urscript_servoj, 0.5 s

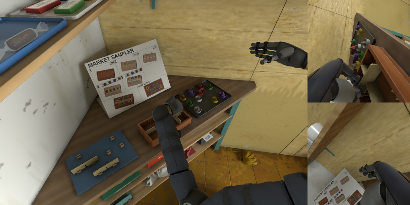R joints 70 27 -58 138 14 -90 145, 490 18 368, 52 84 -19, 85 -53 0, 96, tips 15 -12 123, 21 106 124, 4 106 125, -13 107 122, -28 104 102. L joints 28 42 -13 89 79 -64 -83, 618 303 55, 57 0 -82, -17 98 -12, 0, tips 15 -39 124, 23 -52 126, 7 -54 125, -10 -43 56, -22 -42 51. Torso joints 658. Camera 125 591 693, 65 -26 -71, -41 -91 -3
servoj([1.2232, 0.4720, -1.0200, 2.4002, 0.2417, -1.5785, 2.5368]) # right
rq_move(0) # right
set_thumb([0.015, -0.012, 0.123]) # right
set_index([0.021, 0.106, 0.124]) # right
set_middle([0.004, 0.106, 0.125]) # right
set_ring([-0.013, 0.107, 0.122]) # right
set_little([-0.028, 0.104, 0.102]) # right
servoj([0.4871, 0.7375, -0.2302, 1.5536, 1.3799, -1.1168, -1.4460]) # left
rq_move(255) # left
set_thumb([0.015, -0.039, 0.124]) # left
set_index([0.023, -0.052, 0.126]) # left
set_middle([0.007, -0.054, 0.125]) # left
set_ring([-0.010, -0.043, 0.056]) # left
set_little([-0.022, -0.042, 0.051]) # left
set_torso([0.658])

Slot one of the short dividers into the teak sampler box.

servoj([1.2229, 0.4718, -1.0202, 2.3988, 0.2417, -1.5771, 2.5365]) # right
servoj([0.4761, 0.7260, -0.2341, 1.5264, 1.3844, -1.1047, -1.4730]) # left
set_thumb([0.017, -0.051, 0.120]) # left
set_index([0.021, -0.044, 0.123]) # left
set_middle([0.006, -0.049, 0.123]) # left
